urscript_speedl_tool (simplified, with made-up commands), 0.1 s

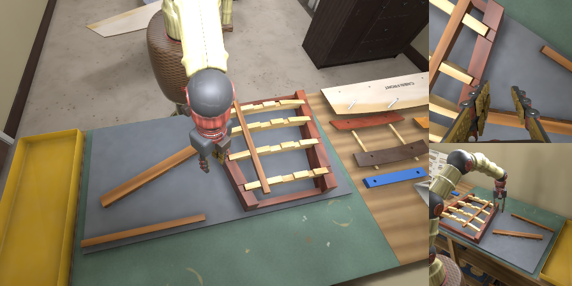R -2 550 261, 1 100 1, -69 1 -72, 39. Base. Camera 684, 1 86 51, 100 -1 0

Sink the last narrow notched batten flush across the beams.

speedl(in_tool([-0.035, 0.187, -0.001, -0.01, 0.01, -0.71]), a=5)
rq_move(179)
set_base([0.000, 0.000, 0.00])
